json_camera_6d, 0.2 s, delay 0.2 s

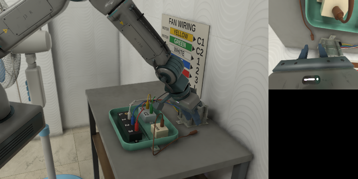R 206 103 834, 44 73 53, -51 -28 81, 36. Base. Camera 491, 0 -92 -40
{"arm": {"position": [0.206, 0.103, 0.834], "rotation": [-0.738, 0.628, -0.248, -0.512, -0.280, 0.812], "gripper": 0.036}, "base": [0.000, 0.000, 0.000]}

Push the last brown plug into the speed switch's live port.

{"arm": {"position": [0.207, 0.131, 0.844], "rotation": [-0.745, 0.661, -0.094, -0.428, -0.365, 0.827], "gripper": 0.036}, "base": [0.000, 0.000, 0.000]}
